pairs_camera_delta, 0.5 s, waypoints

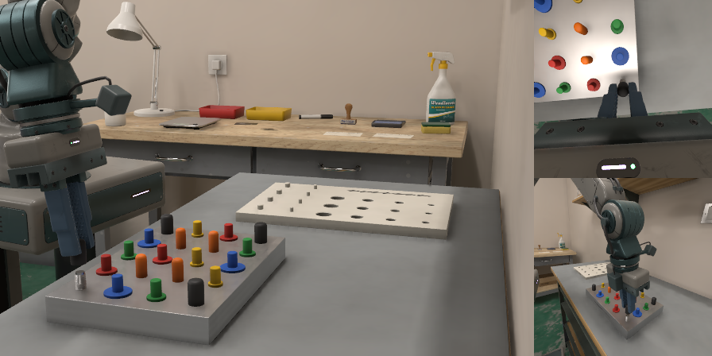R -208 69 751, 17 97 15, -31 20 -93, 16. Camera 315, 0 -98 -22

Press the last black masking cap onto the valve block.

position x=+1 y=+30 z=+8 grip=-16
